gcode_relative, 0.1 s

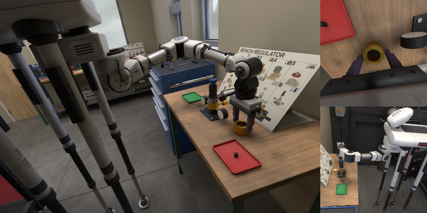R 682 -209 894, 0 0 -100, 1 100 0, 65. Base. Camera 309 -633 1282, 12 88 -46, 96 -22 -17

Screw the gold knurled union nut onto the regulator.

G91 G1 X0.2 Y-0.3 Z0.0 A0.0 B0.0 C0.0 S32.4
